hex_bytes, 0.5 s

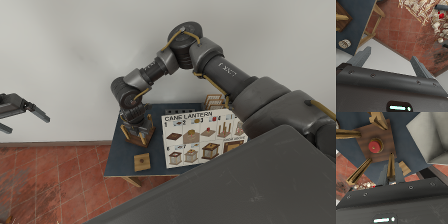R -130 579 286, 0 100 0, 95 0 -31, 15. L -508 403 238, 0 100 0, -92 0 -38, 110. Base. Camera 713, 0 81 59, 100 0 0

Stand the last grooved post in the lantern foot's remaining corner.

7FA7FB87D800800800FEE800800800800800800000800800800
